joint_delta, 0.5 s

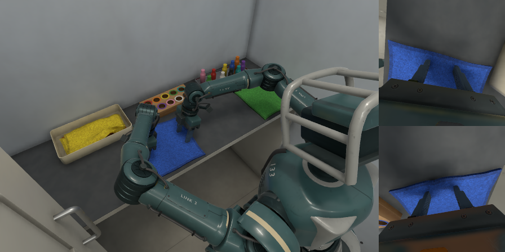R joints 101 12 -99 77 -74 72 -17, 513 38 18, 5 25 -97, -98 17 0, 57. L joints 115 27 -123 79 -76 84 125, 548 224 19, 4 25 -97, 99 -17 0, 57. Torso joints 246. Base. Camera 26 445 781, 49 -45 -75, -68 -73 -2

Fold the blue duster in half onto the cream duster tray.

R494499498498498496498501 L493498498497497495500500
